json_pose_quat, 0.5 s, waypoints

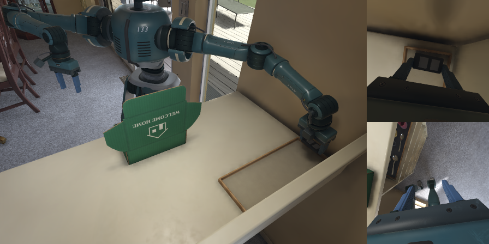R 355 -174 143, 9 2 -100, -3 -100 -3, 70. L 249 799 65, -25 25 -94, 69 72 0, 71. Base. Camera 930 511 646, -71 -23 -66, -33 94 3
{"right": {"position": [0.355, -0.174, 0.143], "rotation": [0.012, -0.999, 0.016, -0.045], "gripper": 0.070}, "left": {"position": [0.249, 0.799, 0.065], "rotation": [0.167, -0.368, -0.912, -0.067], "gripper": 0.071}, "base": [0.000, 0.000, 0.000]}

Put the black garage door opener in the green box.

{"left": {"position": [0.316, 0.706, 0.137], "rotation": [0.168, -0.367, -0.912, -0.066], "gripper": 0.067}}
